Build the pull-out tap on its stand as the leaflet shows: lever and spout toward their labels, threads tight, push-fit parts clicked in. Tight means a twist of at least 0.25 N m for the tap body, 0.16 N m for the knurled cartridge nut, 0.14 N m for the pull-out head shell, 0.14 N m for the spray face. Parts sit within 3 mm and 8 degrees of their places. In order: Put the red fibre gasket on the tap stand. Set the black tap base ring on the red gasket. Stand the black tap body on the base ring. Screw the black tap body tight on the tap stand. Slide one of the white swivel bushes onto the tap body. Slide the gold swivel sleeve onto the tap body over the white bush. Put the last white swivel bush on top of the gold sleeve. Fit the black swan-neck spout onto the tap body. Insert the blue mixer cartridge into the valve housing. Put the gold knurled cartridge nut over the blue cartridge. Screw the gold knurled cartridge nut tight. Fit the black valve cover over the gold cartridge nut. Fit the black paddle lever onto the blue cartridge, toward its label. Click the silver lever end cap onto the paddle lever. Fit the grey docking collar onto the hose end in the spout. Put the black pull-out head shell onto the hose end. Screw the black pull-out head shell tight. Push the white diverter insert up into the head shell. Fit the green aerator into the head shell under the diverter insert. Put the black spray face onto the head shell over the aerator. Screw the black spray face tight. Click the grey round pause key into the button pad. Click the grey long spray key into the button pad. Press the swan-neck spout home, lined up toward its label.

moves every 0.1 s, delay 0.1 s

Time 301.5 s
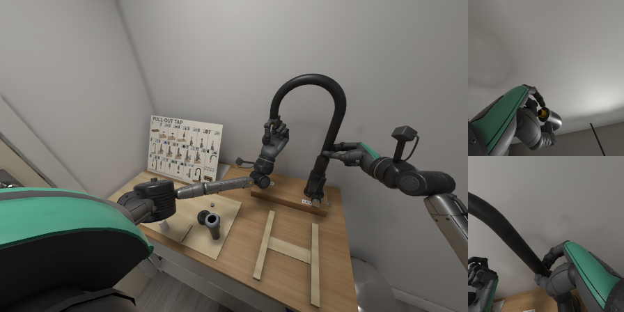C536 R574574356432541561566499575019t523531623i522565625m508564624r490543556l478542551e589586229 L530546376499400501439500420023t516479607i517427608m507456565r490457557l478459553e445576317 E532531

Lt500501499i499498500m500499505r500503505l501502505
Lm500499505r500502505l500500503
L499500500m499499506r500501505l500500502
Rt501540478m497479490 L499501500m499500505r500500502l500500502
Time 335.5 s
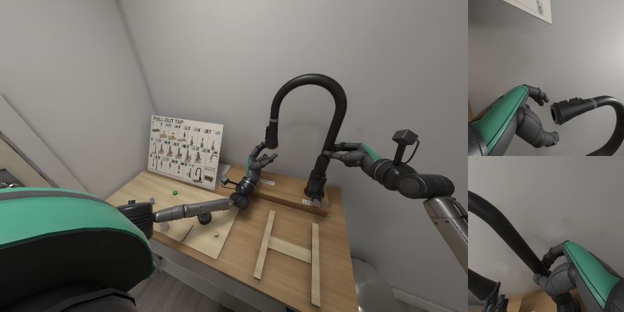C536 R575575356432540562566497575019t526530623i523565625m509563624r490543556l478542551e589586228 L529578376576436510513499401064t515493624i524413626m506414625r490460566l479461559e431584307 E532531

L500486501
L501491501500500500500
hold
hold
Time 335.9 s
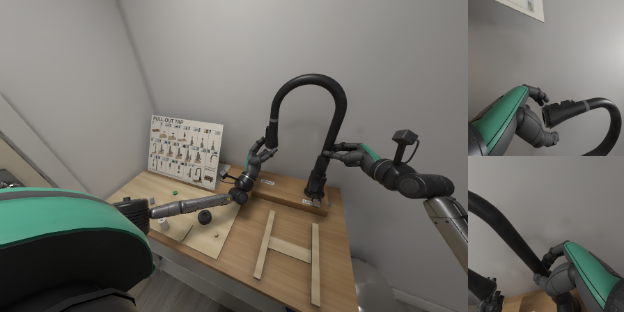C536 R575575356432540562566497575019t526530623i523565625m509563624r490543556l478542551e589586228 L529574376576436510512499401064t515493624i524413626m506414625r490460566l479461559e429583307 E532531

hold
Lt500497500i500502500m500503501
Lt500495500i500504500m500505501
Lt500495500m500505500
Lt500495500i500504500m500505500
Lt500496500i500505500m500505500
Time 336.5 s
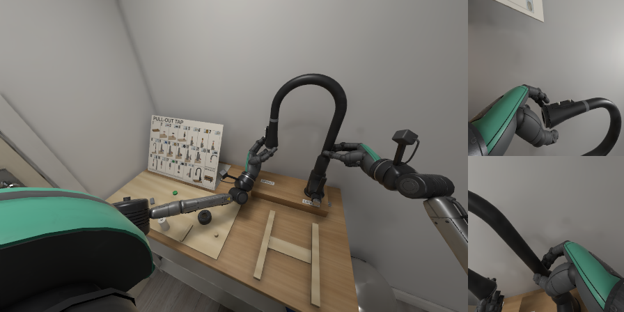C536 R575575356432540562566497575019t526530623i523565625m509563624r490543556l478542551e589586228 L529574376576436510512499401056t515489624i524417626m506418626r490460566l479461559e429583307 E532531

Lt500496500m500505500
Lt500496500i500505500m500505500
Lt500496500i500505500m500505500
Lt500501500i500506500m500500499
